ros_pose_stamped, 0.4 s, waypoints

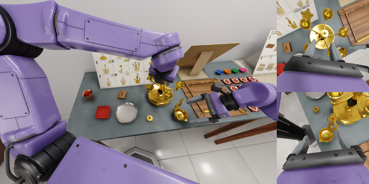R 383 -151 102, -10 64 -77, 99 16 0, 94. L 452 11 189, 45 -8 -89, -18 -98 0, 46. Base. Head 18 52. Camera 122 23 496, 59 19 -79, 31 -95 0
right_pose: {position: {x: 0.3826, y: -0.1514, z: 0.1019}, orientation: {x: -0.610, y: -0.715, z: -0.222, w: 0.261}}
right_gripper: {position: 0.0940}
left_pose: {position: {x: 0.4517, y: 0.0106, z: 0.1893}, orientation: {x: 0.968, y: -0.089, z: 0.234, w: 0.022}}
left_gripper: {position: 0.0461}
base: {forward: 0.0000, left: 0.0000, turn_left: 0.000}
head: {pan: 0.312, tilt: 0.905}

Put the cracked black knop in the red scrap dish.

right_pose: {position: {x: 0.3822, y: -0.1514, z: 0.1021}, orientation: {x: -0.610, y: -0.715, z: -0.222, w: 0.261}}
left_pose: {position: {x: 0.4937, y: 0.0014, z: 0.1195}, orientation: {x: 0.965, y: -0.102, z: 0.241, w: 0.027}}
head: {pan: 0.314, tilt: 0.902}
